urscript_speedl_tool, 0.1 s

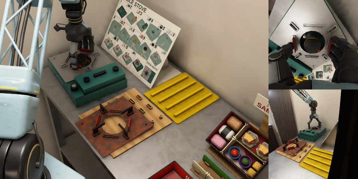R -243 869 1173, 1 100 -1, 22 1 98, 121, tips 0 -76 176, 30 68 178, 0 68 178, -30 67 178. Camera 969, 0 68 74, 100 -1 0

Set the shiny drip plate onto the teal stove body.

speedl(in_tool([0.000, 0.000, 0.020, 0.00, 0.00, 0.00]), a=5)
rq_move(78)
set_thumb([0.000, -0.068, 0.008])
set_index([0.000, 0.045, 0.000])
set_middle([0.000, 0.045, 0.001])
set_ring([0.000, 0.046, 0.001])
